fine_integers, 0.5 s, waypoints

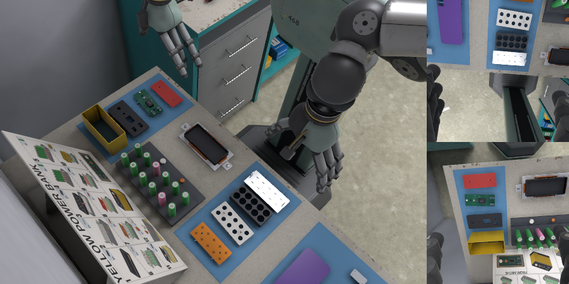R 438 -210 275, 0 0 -100, 0 100 0, 126, tips 0 -76 145, 23 102 129, 0 74 147, -23 102 129. L 438 209 302, 0 0 -100, 0 -100 0, 126, tips 0 76 145, 23 -74 147, 0 -74 147, -23 -74 147. Base. Camera 853 336 968, -40 -34 -85, -72 69 6
43783,-20993,27494,-4,-31397,-2,12610,0,-7567,14498,2303,10212,12940,0,7361,14675,-2303,10212,12940,43848,20870,30230,-31412,-17,46,12610,0,7574,14486,2303,-7403,14656,0,-7404,14656,-2303,-7404,14655,0,0,0

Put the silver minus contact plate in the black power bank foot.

43782,-22143,24917,5361,-30913,0,10191,0,-5985,14538,2303,10255,12898,0,5744,14709,-2303,10255,12898,42811,19437,22592,-31409,-16,32,12610,0,7574,14486,2303,-7403,14656,0,-7404,14656,-2303,-7404,14655,6,4,0
